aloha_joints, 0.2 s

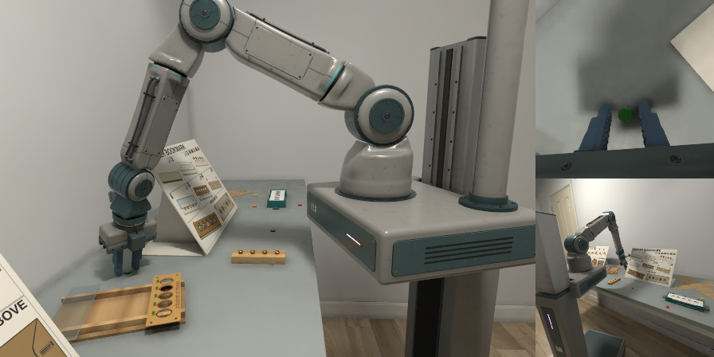R joints 13 55 4 102 -60 18 -80, 601 -141 15, 19 -25 -95, -81 -59 0, 30. Torso joints 616. Base. Camera 425 633 362, -20 -96 -20, -98 21 -3
[0.224, 0.962, 0.074, 1.774, -1.046, 0.323, -1.400, 0.28, 0.616, 0.000, 0.000, 0.000]

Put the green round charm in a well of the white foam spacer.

[0.224, 0.961, 0.074, 1.775, -1.046, 0.322, -1.400, 0.11, 0.616, 0.000, 0.000, 0.000]
